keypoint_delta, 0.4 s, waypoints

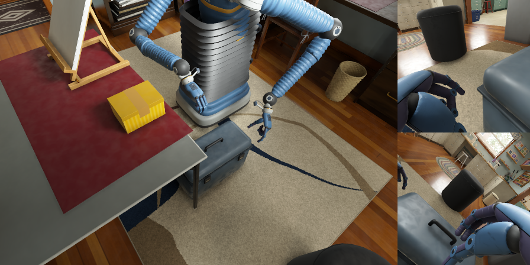R 29 952 850, 15 97 -20, 57 -24 -78, 44, tips 15 12 144, 23 71 142, 6 71 142, -11 72 137. L 383 1176 834, -52 82 -24, -40 1 92, 72, tips 15 19 141, 15 -101 143, -1 -34 80, -12 -32 71. Camera 1462, 2 81 58, 100 -3 0

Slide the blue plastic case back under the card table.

R450468585512499491500496495t500499500i500500500m500500500r500500500 L451553534491492459517493484t500500500i500500499m500500500r500500500
